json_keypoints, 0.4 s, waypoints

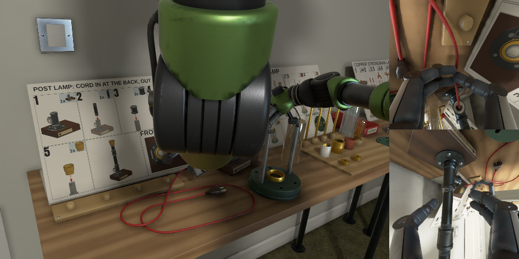R 552 -214 158, 42 69 -59, -89 44 -12, 60, tips 0 -39 145, 12 38 146, -12 38 147. L 548 -31 48, 41 -32 -86, 91 17 37, 0, tips 0 7 130, 12 -5 132, -12 -5 131. Base. Camera -97 335 451, 81 -46 -36, -48 -88 5
{"right": {"points": [502.5, -297.1, 229.3, 587.9, -231.7, 162.8, 516.6, -196.9, 153.4], "thumb": [0.0, -38.9, 145.5], "index": [11.5, 38.4, 146.5], "middle": [-11.5, 37.8, 146.9]}, "left": {"points": [499.3, 7.1, 150.8, 557.5, -29.2, 51.9, 539.3, -32.6, 44.4], "thumb": [0.0, 6.9, 129.8], "index": [11.5, -5.3, 131.8], "middle": [-11.5, -5.2, 131.5]}, "base": [0.0, 0.0, 0.000]}

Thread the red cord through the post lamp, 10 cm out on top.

{"right": {"points": [503.2, -296.5, 230.1, 588.6, -231.3, 163.2, 516.2, -196.8, 153.2], "thumb": [0.0, -38.8, 145.6], "index": [11.5, 38.9, 146.8], "middle": [-11.5, 38.3, 147.1]}, "left": {"points": [508.0, -28.6, 158.7, 563.9, -50.4, 54.3, 545.0, -53.7, 46.9], "thumb": [0.0, 0.6, 126.1], "index": [11.5, 0.3, 127.9], "middle": [-11.5, 0.5, 128.1]}, "base": [0.2, -0.2, -0.001]}
